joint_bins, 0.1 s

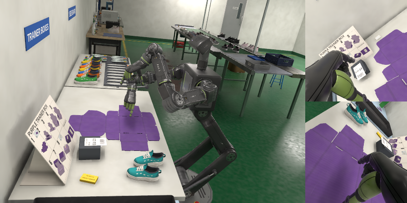R joints 62 31 -65 101 80 -66 -25, 457 -16 92, 7 2 -100, 11 99 3, 72, tips 15 -12 123, 15 105 124, 6 43 74, -10 40 66, -22 39 59. L joints 88 39 -41 103 64 -115 46, 493 214 378, 0 0 -100, -100 0 0, 71, tips 15 12 123, 15 -104 124, 6 -43 74, -10 -40 66, -21 -39 60. Torso joints 395. Base. Camera 637 1528 839, -19 -90 -39, -98 15 12

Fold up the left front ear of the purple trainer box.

128 129 129 128 131 127 128 191 128 128 128 128 128 128 128 128 128 128 128 128 128 128 128 128 128 128 128 128 128 128 190 128 128 128 128 128 128 128 128 128 128 128 128 128 128 128 128 128 128 128
